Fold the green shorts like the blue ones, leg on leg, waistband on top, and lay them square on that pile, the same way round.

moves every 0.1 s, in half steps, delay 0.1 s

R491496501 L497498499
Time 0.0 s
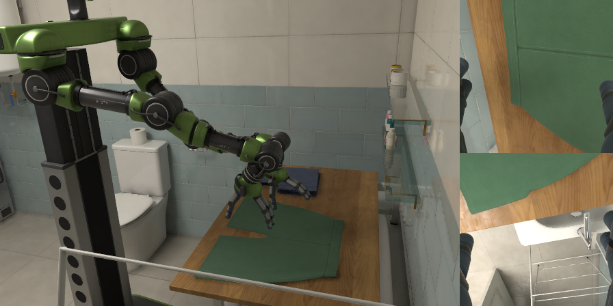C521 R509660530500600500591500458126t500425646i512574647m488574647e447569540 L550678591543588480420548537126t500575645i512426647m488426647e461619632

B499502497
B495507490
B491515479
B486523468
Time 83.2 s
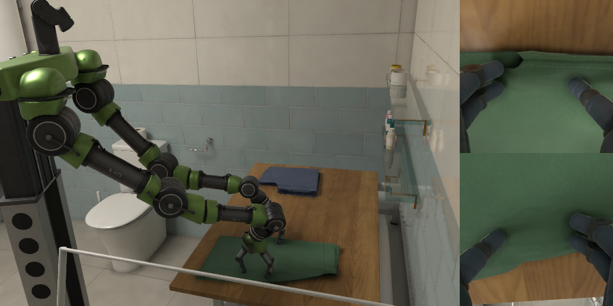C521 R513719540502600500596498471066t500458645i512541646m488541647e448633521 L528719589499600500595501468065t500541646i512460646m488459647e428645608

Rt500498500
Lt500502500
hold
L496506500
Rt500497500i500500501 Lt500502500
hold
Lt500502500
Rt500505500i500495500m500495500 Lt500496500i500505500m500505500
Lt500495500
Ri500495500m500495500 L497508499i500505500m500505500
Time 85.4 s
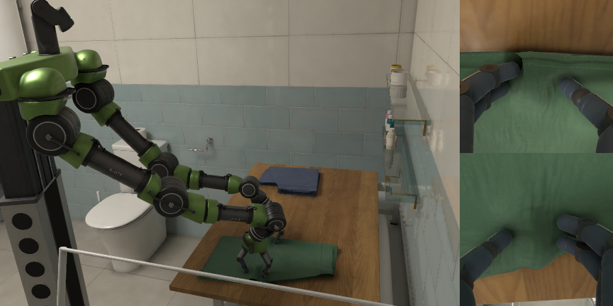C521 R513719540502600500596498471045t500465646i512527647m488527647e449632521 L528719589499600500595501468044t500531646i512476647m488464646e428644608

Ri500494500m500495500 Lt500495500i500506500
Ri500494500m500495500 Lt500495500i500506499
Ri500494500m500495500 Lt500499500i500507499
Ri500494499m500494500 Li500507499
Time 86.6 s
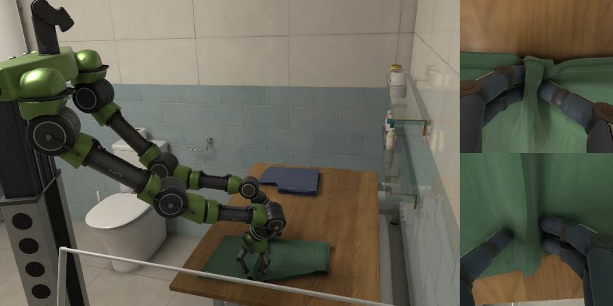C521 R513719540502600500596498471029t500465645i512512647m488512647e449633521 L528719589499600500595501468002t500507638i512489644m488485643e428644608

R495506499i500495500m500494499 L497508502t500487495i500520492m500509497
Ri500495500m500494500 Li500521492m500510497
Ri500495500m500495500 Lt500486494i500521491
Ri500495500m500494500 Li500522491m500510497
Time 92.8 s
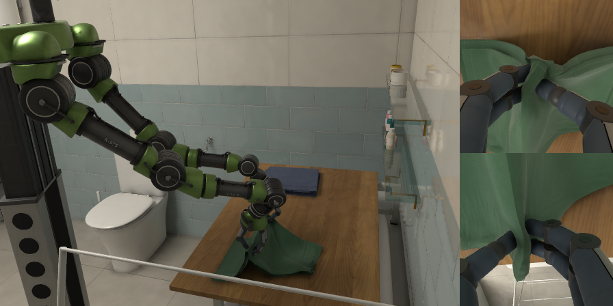C521 R513693540502600499596498471004t500476643i512497644m488497644e447608521 L528692589499600500595501467000t500505641i512492646m488489644e427619608

R495442499e507436500 L496444500e507440500
R496442500e508434502 L498444501e507438500
R496444500e510432501 L498444501e507438500
R496446500e513430502 L498448501e509436499
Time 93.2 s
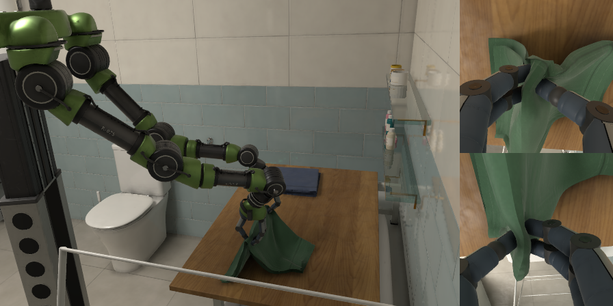C521 R513684540502600499596498471004t500476643i512497644m488497644e447599521 L528684589499600500595501467000t500505641i512492646m488489644e427610608

R495458499e518428503 L497460502e509440499
Re515448502 L496476500
hold
hold
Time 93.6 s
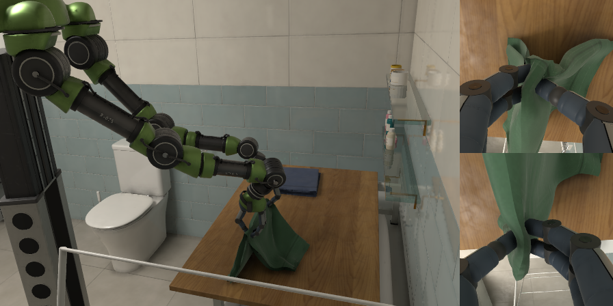C521 R513679540502600499596498471004t500476643i512497644m488497644e448592521 L527679589499600500595502468000t500505641i512492647m488489644e428603608

hold
L498496501
hold
R495496499
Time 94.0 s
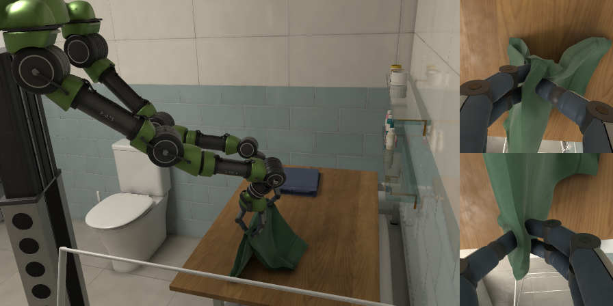C521 R513679540502600499596498471004t500476643i512497644m488497644e448592521 L527679589499600500595502467000t500505641i512492647m488489644e428603608

hold
R496494500 L498494501
R496490500501502497500 L498492501499502498500
R496486500500504496500 L499488503
R493484500500504493500 L499486503500504496500
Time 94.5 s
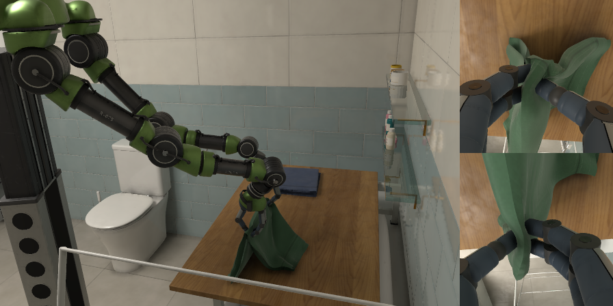C521 R513678540503600499595497469004t500476643i512497644m488497644e447593521 L528678589499600500594501467000t500505641i512492647m488489644e427603608

R493482500499504491500 L499484503500504496500
R493480500498504489500 L501482502499504494500
R495478503498506489500 L501480502497504495500
R495476503500508488500 L502478503497506495500
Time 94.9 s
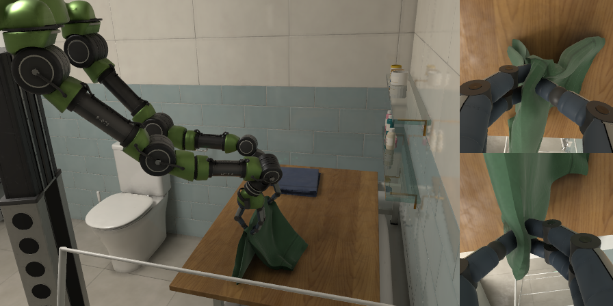C521 R513676541508600499594492467004t500476643i512497644m488497644e441599520 L528676589502600499594498465000t500505641i512492646m488489644e426604609

R494476506499508487500 L503478505499506494500
R494474506500508484500 L505476504499506494500
R494472509500508484500 L506474506499506494500
R492470510500510484500 L506472506499508494500
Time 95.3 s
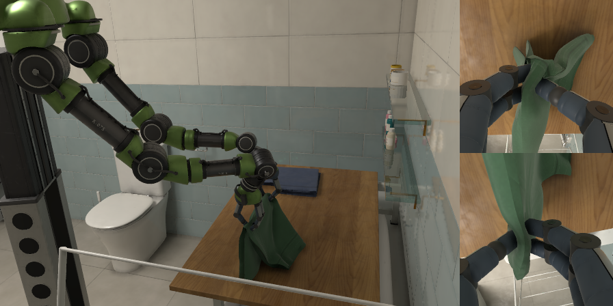C521 R512672542517599498591483463004t500476643i512497644m488497645e435605519 L530672590505600498592495461000t500505641i512492646m488489644e425605610

R490468511500510484500 L509470506498508492500
R491468512500512484500 L509470506498510492500
R491468515499514487500 L511468507497512495500
R492466517501516490500 L512468509498514497500
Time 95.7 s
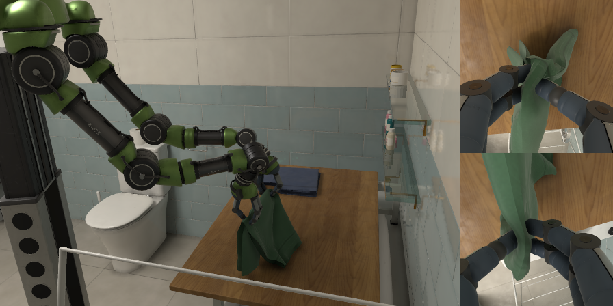C521 R511667544525597495587476457004t500476643i512497645m488497645e429609519 L531668591508600496589491456000t500505641i512492646m488489644e425606611

R491464520502516492500 L515466509498516497500
R487464522501518495500 L516466511498518497500
R486466527501518495500i500482489 L517464513498520497500
R485466530501518495500 L517464513498520497500t500483491
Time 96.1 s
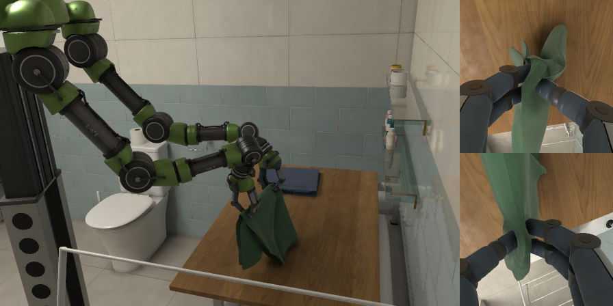C521 R510662548528596494581473448003t500476643i512497645m488497645e426611520 L535663592509599494585489448000t500505641i512492646m488489644e428604612

R485468530501518495500 L517466513498520497500
R484470531503518493500 L518468515498518497500i500524488
R485470533502518496500 L517472513499518498500t500483490
R487472532503520498500 L517472513499520498500m500512495
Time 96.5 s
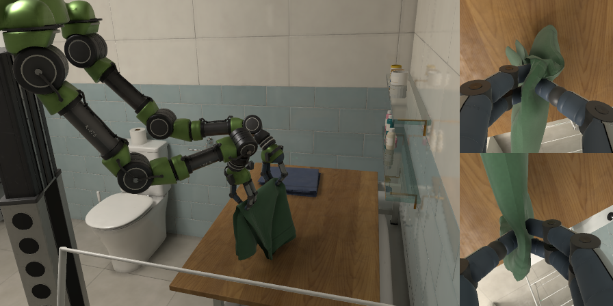C521 R509658552530595492576471441003t500476643i512497645m488497645e423612521 L537659594510599493579488440000t500505641i512492647m488489644e431601614

R488474531503522501500 L516474511499522498500t500482490
R488478531504522502500 L515476512500522500500
R487480532505520504500 L513478511500520500500
R487480532505520504500 L512480509500520500500
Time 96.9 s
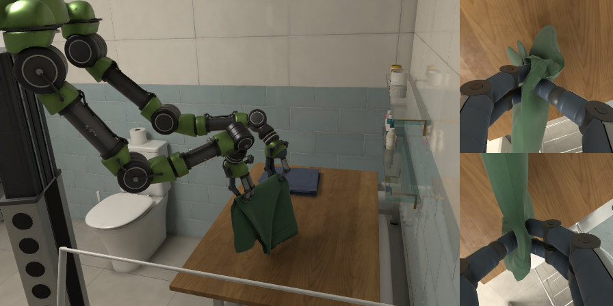C521 R507655557528596490568473432003t500476643i512497645m488497645e423612523 L540656596509599491572488431000t500505641i512492647m488489644e436596616

R488482531505518504500 L512482509500518500500
R490484530505516504500 L511482507500518500500
R491486527504516502500 L510484508500516500500
R490488525504514502500 L509486506499514498500
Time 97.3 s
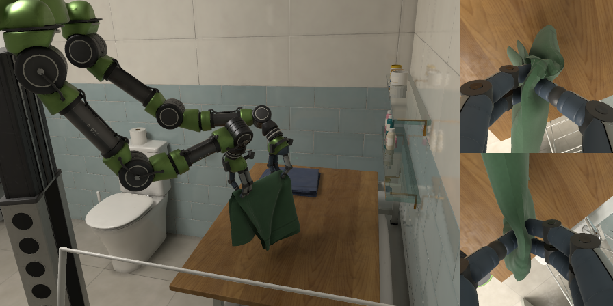C521 R506652562525596490562476425003t500476643i512497645m488497645e423611525 L543653597508599491564488425000t500505641i512492647m488489644e440592617

R489488523504514502500 L507488507499512498500
R490490522504512502500 L506488506500512500500
R493492519504510502500 L505490504500510500500
R492492514501508502500 L504492502500510500500
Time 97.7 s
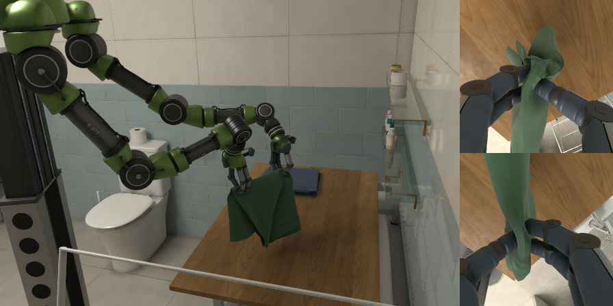C521 R505651566522597490557479420003t500476643i512497645m488497645e423611526 L545652598507599490559488420000t500505641i512492647m488489644e443588618

R494494509 L501492502
hold
hold
hold
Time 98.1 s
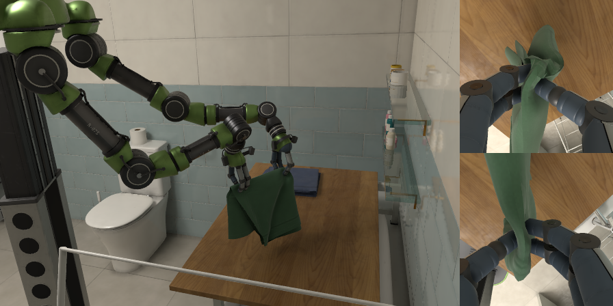C521 R505651567522597489555479420003t500476643i512497645m488497645e423611527 L545652598507599489557487419000t500505641i512492647m488489644e445586618

hold
hold
R497498499
hold
